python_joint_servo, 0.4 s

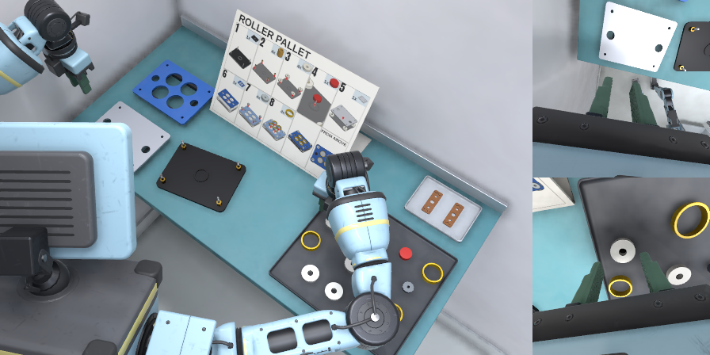R joints 119 73 -81 95 91 -97 44, 492 -476 63, 1 1 -100, -37 -93 -1, 53. L joints 144 16 -92 53 105 -107 12, 622 158 251, 1 0 -100, -44 -90 -1, 27. Torso joints 350. Base. Camera -94 -442 1231, 48 11 -87, 19 -98 -2
right.servo_j([2.079, 1.283, -1.411, 1.661, 1.580, -1.689, 0.763])
right.gripper.move(0.053)
left.servo_j([2.519, 0.284, -1.599, 0.922, 1.830, -1.869, 0.209])
left.gripper.move(0.027)
torso.move(0.350)
base.move(0.000, 0.000, 0.000)

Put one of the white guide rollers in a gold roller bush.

right.servo_j([1.997, 1.288, -1.371, 1.667, 1.554, -1.655, 0.760])
left.servo_j([2.513, 0.287, -1.600, 0.927, 1.830, -1.865, 0.211])
torso.move(0.353)
